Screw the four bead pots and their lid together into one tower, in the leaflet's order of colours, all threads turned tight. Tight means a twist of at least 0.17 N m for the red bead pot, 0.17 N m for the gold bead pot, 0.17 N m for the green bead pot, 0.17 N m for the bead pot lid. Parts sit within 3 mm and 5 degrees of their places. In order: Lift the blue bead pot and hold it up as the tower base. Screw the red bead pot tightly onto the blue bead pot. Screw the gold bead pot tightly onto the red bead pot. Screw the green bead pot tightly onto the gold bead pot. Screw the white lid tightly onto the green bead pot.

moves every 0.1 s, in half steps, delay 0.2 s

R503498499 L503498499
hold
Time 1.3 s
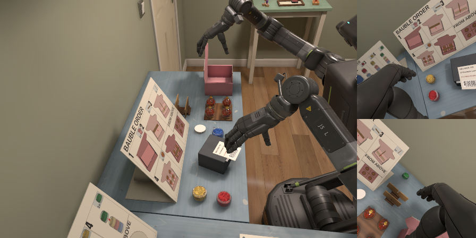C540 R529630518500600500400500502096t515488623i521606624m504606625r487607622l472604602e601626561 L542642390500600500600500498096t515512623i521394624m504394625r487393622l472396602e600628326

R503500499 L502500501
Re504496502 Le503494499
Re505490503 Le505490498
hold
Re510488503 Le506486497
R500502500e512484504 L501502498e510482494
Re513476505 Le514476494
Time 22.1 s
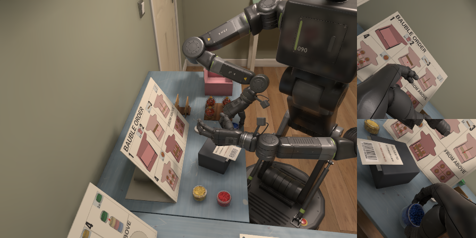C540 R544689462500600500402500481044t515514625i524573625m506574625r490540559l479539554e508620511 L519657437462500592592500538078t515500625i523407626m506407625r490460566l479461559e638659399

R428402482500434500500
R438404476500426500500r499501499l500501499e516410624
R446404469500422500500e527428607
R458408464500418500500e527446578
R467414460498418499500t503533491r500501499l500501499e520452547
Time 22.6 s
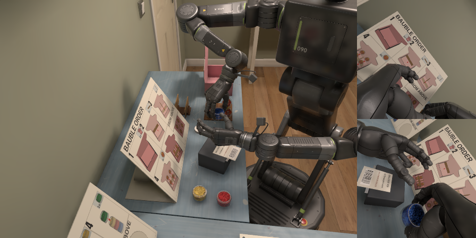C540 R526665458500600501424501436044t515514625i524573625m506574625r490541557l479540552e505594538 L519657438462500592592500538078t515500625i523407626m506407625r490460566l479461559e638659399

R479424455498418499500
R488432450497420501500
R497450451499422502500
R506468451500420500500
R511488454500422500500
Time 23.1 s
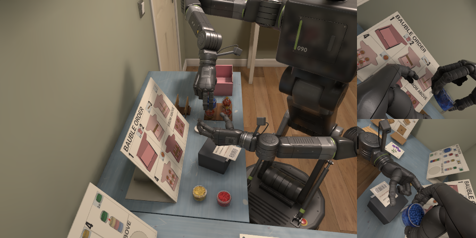C540 R518645448500600500484501401044t515515624i524573625m506574625r490542556l478542551e508582547 L519657437462500592592500538078t515500625i523407626m506407625r490460566l479461559e638659400

R512516468498442499500
R509542487498468499500
R507554499500488500500
R504550502
R504540502
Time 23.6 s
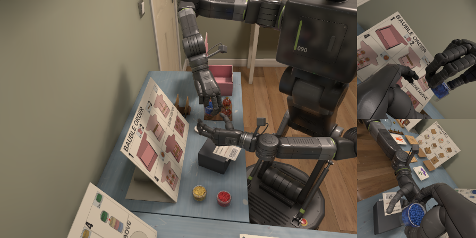C540 R519645438500600500537500407044t515515624i524573625m506574625r490542556l478542551e505583536 L519657437462500592592499538078t515500625i523407626m506407625r490460566l479461559e638659400

R503528499
R504512500
hold
hold
Li500499500m500501500
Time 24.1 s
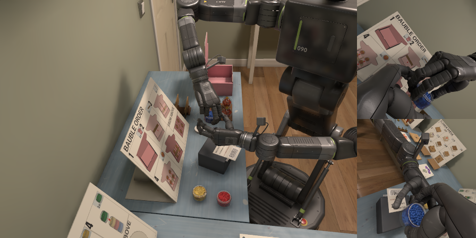C540 R519655438500600500538500407044t515515624i524573625m506574625r490542556l478542551e504587534 L519657437462500592592500538078t515500625i523407626m506407625r490460566l479461559e638659400

Lt500495500i500505500m500506500
R503498499 Lt500489500i500511500m500512500
Lt500489500i500511500m500512500
Lt500490500i500511500m500512500
Lt500490500i500511500m500510500
Lt500495500i500505500m500505500
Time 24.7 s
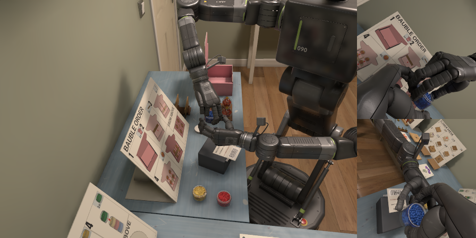C540 R519655438500600500538500407044t515515624i524573625m506574625r490542556l478542551e504587534 L519657437462500592592500538059t515491625i523416626m506417625r490460566l479461559e638659400

Lt500502500m500501500
Lt501487498i500506499m500507498r500500499l500500499
Lt502472494i499514497m500513496r500500497l501500497
Lt503462490i498518496m500518494
Rt503533492m499483494r500501500 Lt503464490r500500497l501499497
Lt503462489i498520495m499520493r500500497l500500498
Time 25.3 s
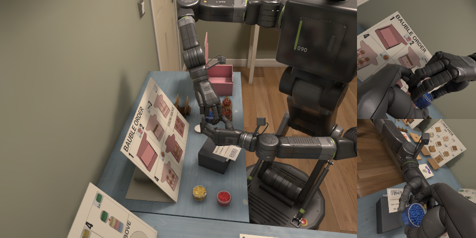C540 R519655438500600500538500407044t515515624i524573625m506574625r490542556l478542551e504587534 L519657437462500592592500538046t515486624i524425625m506425625r490460564l479461557e638659400

Lt503463489l500500498
Lt502465491i499519496m499519494r500500497l500500498
Lt502468492i499517496m500517495l500499498
Lt502471494i499516497m500516496r500499497l500499498
Lt502475494i498513497m500514496l500499498
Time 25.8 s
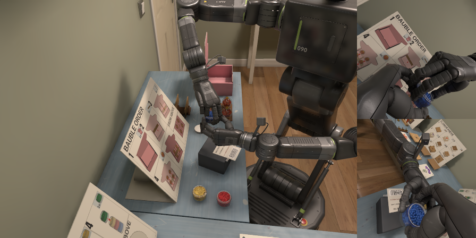C540 R519655438500600500538500408044t515515624i524573625m506574625r490543556l478542551e504587534 L519657437462500592592500538045t515485625i524425625m506425625r491460560l479460554e638659400

L504496500t502478496i498512498m499513497l500499498
Lt502480496i499511498m499511497r499499499
Lt502479496r499499499l500499499
Lt502476496i499513498m500513496
Lt502473494i499514497m500514495r500499499
Lt502472494i498515497m500515495r500504502
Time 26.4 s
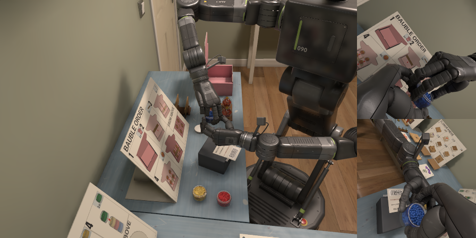C540 R519654438500600500538500407044t515515624i524573625m506574625r490543556l478542551e504587534 L519657437462500592592500538046t515486624i524425626m506425626r490458557l478458551e638659399

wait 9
Rt502523496i499488498m500488496
Rt500507499i500496499m500496499
Rt500499500i500501500m500501500
Rt500499500m500501500
Rt500499500i499502500m500502500
Rt500498500i499502500m500502500
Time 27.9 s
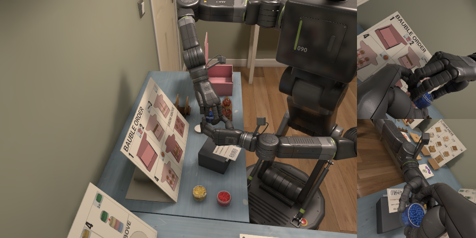C540 R519654438500600500538500407048t516512624i524575626m506575625r490543556l478542551e504587534 L519657438462500592592500538046t515486624i523425626m506425625r490462558l478458551e638659399

Rt500495500i500507500m500506500r500499502l500499501
Rt500492500i500511500m500511500r500500504l500498504
Rt499490500i500514500m500514500r500499503l501497504
Rt499494500r500498506l501499505
Rr500498505
Ri500501500r500499505l500500502
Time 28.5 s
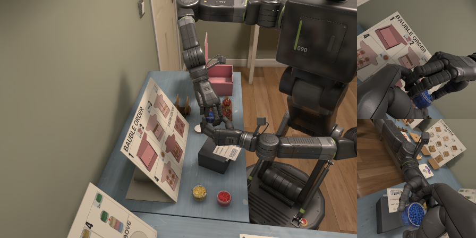C540 R519655438500600500538500407068t515504624i524587626m506587626r490542559l478540554e504587534 L519657437462500592592500538046t515486624i523426626m506426625r490462558l478458551e638659399

R503494499r500500502l500500502
R503482499r500500502
R503466499l500500502
R503444499
R498434490l501500501e502474496
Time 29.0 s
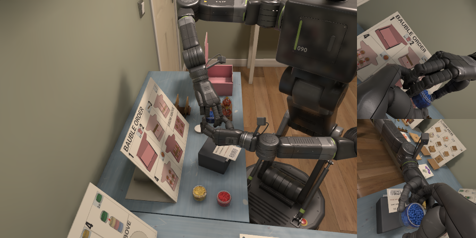C540 R519653438500600500538500407076t515502624i524592626m506592625r490540565l478539558e504587534 L519657437462500592592500538046t515486624i523426626m506426625r490462558l478458551e638659399

R479438455500504500500e496472461
R462458419500510500500e490480425 L504496502
R454488394500512500500e490492400 L504496514
R458516387500514500500e495502391 L503498529
R468544390500516500500 L501500550
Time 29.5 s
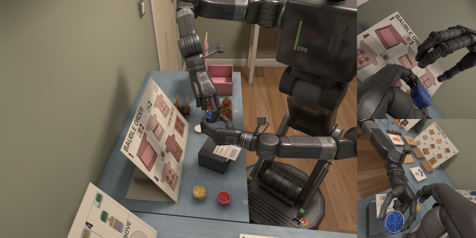C540 R515640430500600500535500406076t515501624i524592626m506592625r490540566l479539559e504581528 L519657438462500592592500538046t515486624i523426626m506426625r490462558l478458551e638659399

R482558398499518502500 L497498566497500501500
R497574403499522502500 L491496572
R510584413499526502500 L486496569
R526596421499528502500e525524407 L482500568
R538598432498528504500 L481502562
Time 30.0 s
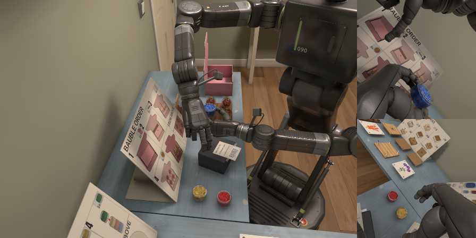C540 R508651402501600501521501402076t515502624i524592626m506592625r490540566l479539559e504585501 L518657450462500592592500538046t515486624i523426626m506426625r490462558l478458551e636660402

R552600441498528504500 L484504552
R559596452499528502500 L489504537
R556578466497522501500e530532443 L496504520
R545552479497514501500e519536469
R527528492
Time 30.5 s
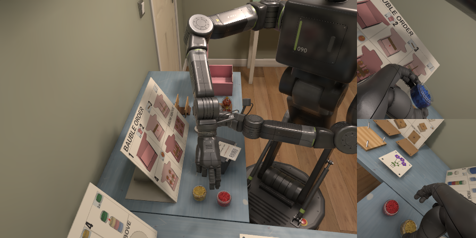C540 R517676386500600501497501400076t515502624i524592626m506592625r490540566l479539559e513591479 L513658465462500592592500538046t515486624i523426626m506426625r490462558l478458551e629660409

hold
R502498501500502500500
hold
hold
R507512495t500503500i500498500m501497500
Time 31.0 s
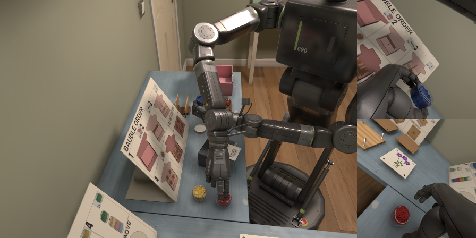C540 R523683383500600500490500401076t515502624i524592626m506592625r490540566l479539559e515596474 L512658465462501592592500538046t515486624i523426626m506426625r490462558l478458551e628660410

R509526491t500505500i500496500m501495500
R510540490
R507546490t501500500i500501500m499500500
R506550494t501507500i500497500m500496499r500500499l500500499e514554491
R504546497499500502500t500501500i500499500m500499500r499500500l500499500
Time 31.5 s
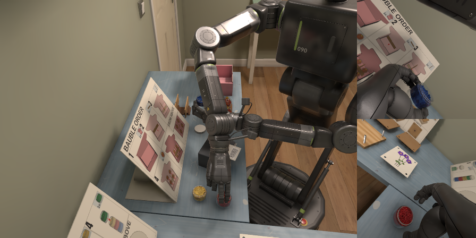C540 R524688381501600500489500401068t515505624i523589626m507588625r490540566l479539559e517600472 L512658465462501592592500538046t515486624i523426626m506426625r490462558l478458551e628660410

R502536501t500505500m500497500r500500499l500499500
R502524501t500498500i500499500m500501500r500500501l500500501
hold
R502502501m500501500
R502498501
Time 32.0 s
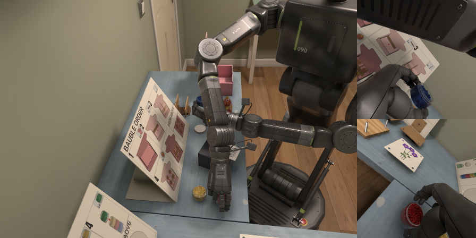C540 R524698380500600500490500401062t515509624i523587626m506586625r490540566l479539559e520609471 L512658465462501592592500538046t515486624i523426626m506426625r490462558l478458551e628660410

Rr500500499
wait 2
Rt500505500i500496500m500495500
hold
Ri500496500m500495500
Rt500504500i500496500m500495500
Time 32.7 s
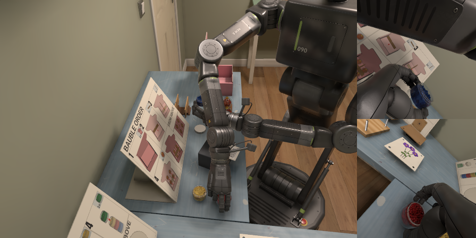C540 R524699380500600500490500401060t515509625i523584626m506584625r490540566l479539560e520610471 L512658465462501592592500538046t515486624i523426626m506426625r490462558l478458551e628660410

Rt500504500i500496500m500495500
Rt500504500i500495500m500495500
Rt500504500i500495500m500495500
Rt500499500i500495500m500499500
Rt500507499i500497499m500498499l500500499
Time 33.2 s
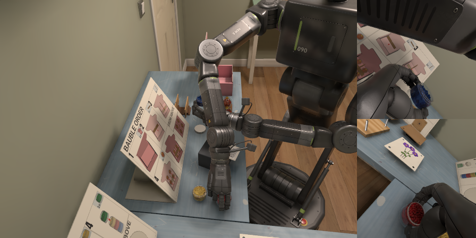C540 R524699380500600500490500401049t515514625i523578626m506577625r490540566l479539560e520610471 L512658465462501592592500538046t515486624i523426626m506426625r490462558l478458551e628660410

Rt501520497i499492499m500492498r500500498l500500498
Rt502531493i499487497m500487496r500500497l501500497
Rt502532492i499485497m499485496r500500497
R502490501t502532491i498482496m499483495r500500497l501501497
R502476501r500500497
R502456501500492500500r500500497l500500498
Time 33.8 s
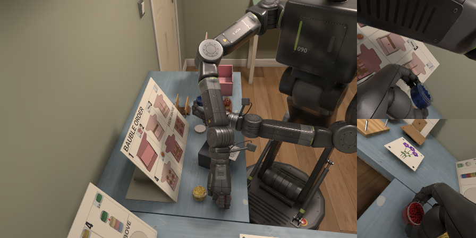C540 R524699380500600500490500401044t515517624i524577625m506576625r490540563l479539557e520610471 L512658465462501592592500538046t515486624i523426626m506426625r490462558l478458551e628660410

R503434504500480500500r500500497l500500498
R498422512500466500500
R492420523502454501500r500501497l500501498
R489422533502446501500e472506553
R487416545500438500500
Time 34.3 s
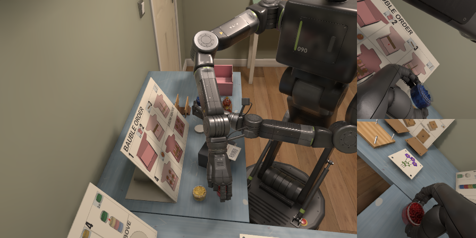C540 R524686382500600500506500400044t515517624i523577625m505575625r490540559l479540553e516603475 L513658465462501592592500538046t515486624i523426626m506426625r490462558l478458551e628660410

R482412559500432500500r499501499l500501499
R482410568501428498500
R485414571501426498500
R486422574501426498500r500502499e490478524
R488426578500426500500
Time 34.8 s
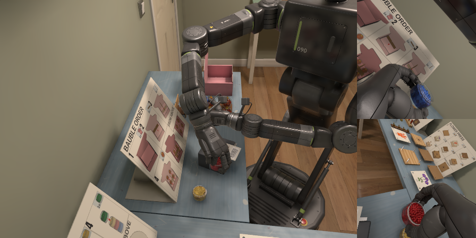C540 R519664395499600500559500419044t515517624i523577625m505575625r490541557l478542552e509603488 L512658465462501592592500538046t515486624i523426626m506426625r490462558l478458551e628660409

R489432580502424501500
R493436582503422499500
R496446584504420500500e498474499
R498450585504418502500e497464501
R503458588504416502500e496466507 Le499496497
